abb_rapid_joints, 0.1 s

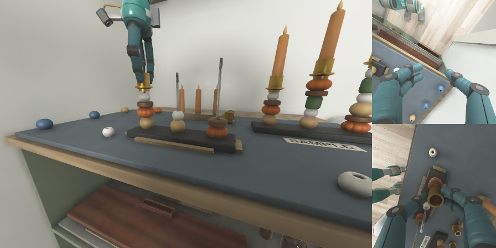R joints 137 30 -82 74 -70 92 -106, 506 75 161, -1 1 -100, 100 -1 -1, 24, tips 0 -19 146, 12 21 147, -12 22 147. L joints 150 104 -101 119 -66 97 140, 405 340 187, 0 0 -100, -9 100 0, 42, tips 0 30 146, 12 -29 146, -12 -29 147. Torso joints 361. Base. Head -4 16. Camera 185 -7 130, 96 -7 -27, -7 -100 0
T_ROB_R: MoveAbsJ [136.7,30.0,-82.0,73.6,-69.6,91.7,-106.2], vmax, fine, tool0;
T_ROB_R: g_MoveTo 24.0;
T_ROB_R: Set_thumb [0.0,-19.4,146.2];
T_ROB_R: Set_index [11.5,21.1,146.8];
T_ROB_R: Set_middle [-11.5,22.3,146.9];
T_ROB_L: MoveAbsJ [149.8,104.1,-101.3,119.0,-66.4,97.1,139.7], vmax, fine, tool0;
T_ROB_L: g_MoveTo 42.3;
T_ROB_L: Set_thumb [0.0,30.4,145.6];
T_ROB_L: Set_index [11.5,-29.2,146.4];
T_ROB_L: Set_middle [-11.5,-28.9,146.7];
Set_torso [361.3];
Set_base [0.0,0.0,0.0];
Set_head [-4.0,15.6];

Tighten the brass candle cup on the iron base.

T_ROB_R: MoveAbsJ [137.5,30.3,-83.6,74.1,-68.6,90.3,-86.8], vmax, fine, tool0;
T_ROB_R: g_MoveTo 6.9;
T_ROB_R: Set_thumb [0.0,-4.4,139.2];
T_ROB_R: Set_index [11.5,7.1,141.8];
T_ROB_R: Set_middle [-11.5,8.3,141.9];
T_ROB_L: g_MoveTo 42.8;
T_ROB_L: Set_thumb [0.0,30.9,145.5];
T_ROB_L: Set_index [11.5,-29.3,146.3];
T_ROB_L: Set_middle [-11.5,-29.0,146.6];
Set_base [-0.1,-0.1,0.0];
